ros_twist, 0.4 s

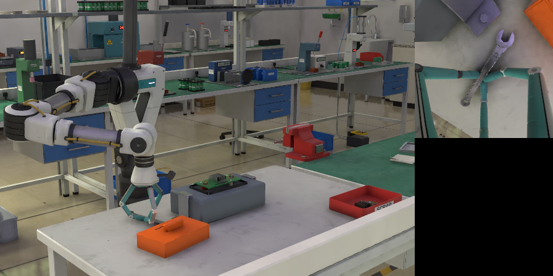R 427 -308 -21, 0 0 -100, 21 -98 0, 8, tips 0 -17 167, 3 4 167, -8 5 165. Base. Camera 1727 -1413 671, -67 71 -23, 73 68 -1

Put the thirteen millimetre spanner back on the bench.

twist: {linear: {x: 0.000, y: 0.000, z: -0.001}, angular: {x: 0.00, y: 0.00, z: 0.00}}
gripper: {position: 0.010}
thumb: {thumb_x: 0.000, thumb_y: -0.025, thumb_z: 0.010}
index: {index_x: 0.011, index_y: 0.023, index_z: 0.009}
middle: {middle_x: -0.009, middle_y: 0.008, middle_z: 0.005}
cmd_vel: {linear: {x: 0.000, y: 0.000}, angular: {z: 0.000}}
